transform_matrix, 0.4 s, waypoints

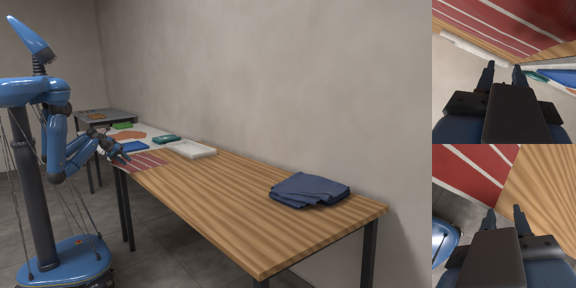R 405 -181 83, 64 -17 -75, 54 -59 60, 37. L 466 132 104, 81 -4 -58, -13 96 -25, 38. Base. Camera -123 -2041 628, 53 81 -24, 83 -56 -5
right matrix: 0.546 0.538 0.642 0.405 0.786 -0.594 -0.172 -0.181 0.288 0.598 -0.748 0.083; gripper: 0.037
left matrix: -0.565 -0.131 0.815 0.466 -0.282 0.959 -0.041 0.132 -0.776 -0.253 -0.578 0.104; gripper: 0.038
base: 0.000 0.000 0.000

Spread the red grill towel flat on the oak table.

right matrix: 0.734 0.366 0.572 0.419 0.490 -0.869 -0.071 -0.174 0.471 0.333 -0.817 0.079
left matrix: -0.718 -0.123 0.685 0.567 -0.193 0.981 -0.027 0.011 -0.669 -0.152 -0.728 0.102
